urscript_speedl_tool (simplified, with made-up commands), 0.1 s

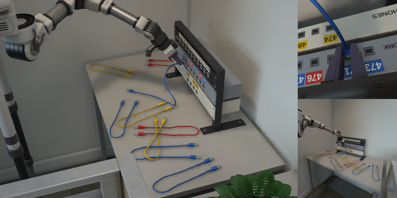R 105 944 1612, 55 82 16, -28 0 96, 12. Base. Camera 1111, -2 58 81, 100 4 0

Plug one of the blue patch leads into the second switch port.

speedl(in_tool([-0.031, 0.001, 0.023, -0.03, -0.03, 0.01]), a=5)
rq_move(255)
set_base([0.000, 0.000, 0.00])
